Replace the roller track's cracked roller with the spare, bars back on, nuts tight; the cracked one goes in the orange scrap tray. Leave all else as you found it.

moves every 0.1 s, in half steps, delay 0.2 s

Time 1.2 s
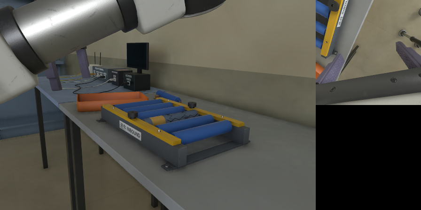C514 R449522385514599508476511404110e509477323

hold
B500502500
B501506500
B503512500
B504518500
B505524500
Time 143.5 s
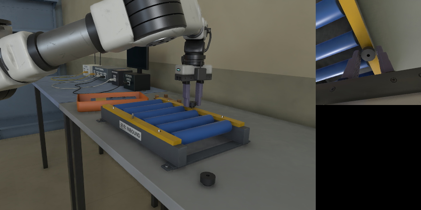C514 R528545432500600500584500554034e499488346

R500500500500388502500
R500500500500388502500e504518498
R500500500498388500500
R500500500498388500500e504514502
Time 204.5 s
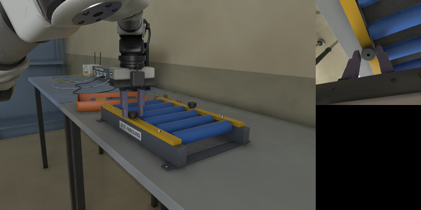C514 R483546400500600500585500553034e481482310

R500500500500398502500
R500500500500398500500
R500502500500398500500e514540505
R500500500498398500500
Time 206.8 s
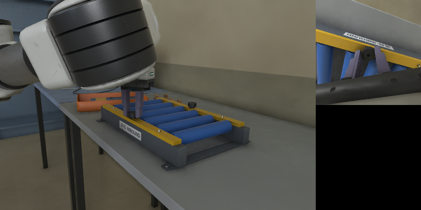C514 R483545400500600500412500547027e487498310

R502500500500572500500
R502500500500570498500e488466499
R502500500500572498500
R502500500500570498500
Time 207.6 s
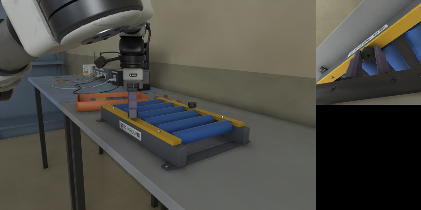C514 R483546400500600500488500599027e483486309

hold
hold
R500500500498512500500e498488502
R500500500498524498515
R500500500500524498500
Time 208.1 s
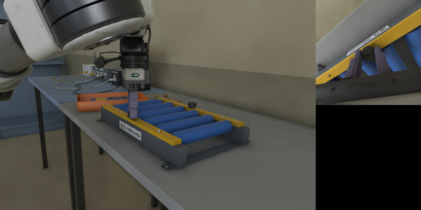C514 R483546400499600500479500598026e483488309

hold
hold
R500498500
R500486500
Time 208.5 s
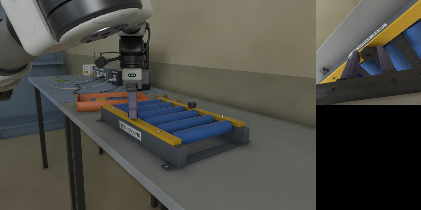C514 R483546400500600500490500599041e482486309

R500470498
R505454494500496498500
R509444489501488494528e483480490
R516442484501480488500
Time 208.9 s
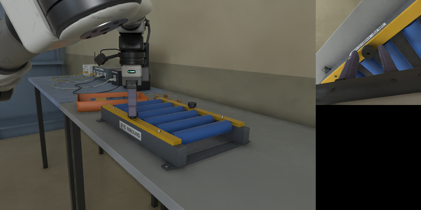C514 R483542400500600500490500600041e482485309

R520444478502476484500
R523448476504474482500
R523450476504472482500
R520454478504472484500
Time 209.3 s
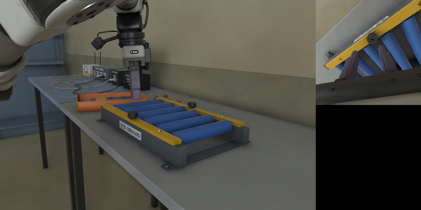C514 R486531397508600502478500598041e478482306

R520458480501476486500
R516468486501482488500
R511480489501488492500
R505490494
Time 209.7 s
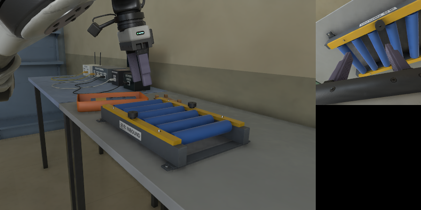C514 R491521392519598507459501591069e474485300

hold
hold
hold
hold
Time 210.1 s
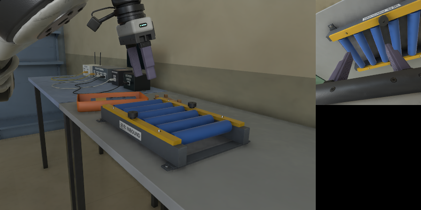C514 R492518390522597509454502589069e473486299

hold
hold
hold
hold
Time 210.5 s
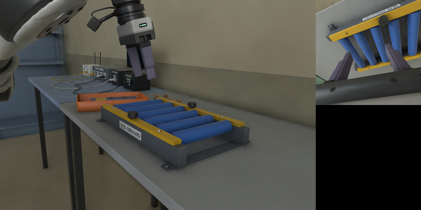C514 R492518390522597509455502589069e473486299

hold
hold
hold
hold
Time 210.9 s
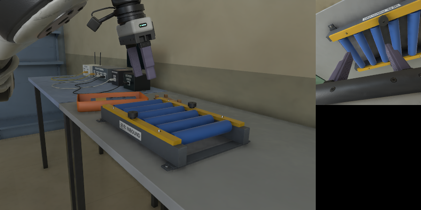C514 R492518390522597509455502589069e473486299

done
